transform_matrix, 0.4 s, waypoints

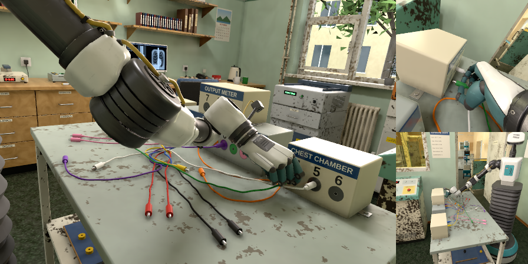R 255 -724 831, 9 -43 -90, -72 -65 24, 1, tips 19 36 106, 19 57 108, 7 45 63, -10 43 56, -22 42 51. Base. Camera -341 -535 1109, 96 5 -27, 7 -99 8
matrix: 0.687 -0.721 0.091 0.255 -0.625 -0.650 -0.432 -0.724 0.370 0.240 -0.897 0.831; gripper: 0.001; thumb: 0.019 0.036 0.106; index: 0.019 0.057 0.108; middle: 0.007 0.045 0.063; ring: -0.010 0.043 0.056; little: -0.022 0.042 0.051
base: 0.000 0.000 0.000

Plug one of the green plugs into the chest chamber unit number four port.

matrix: 0.688 -0.720 0.090 0.262 -0.625 -0.650 -0.432 -0.733 0.370 0.241 -0.897 0.833; gripper: 0.000; thumb: 0.020 0.057 0.093; index: 0.024 0.034 0.089; middle: 0.007 0.044 0.064; little: -0.021 0.041 0.051
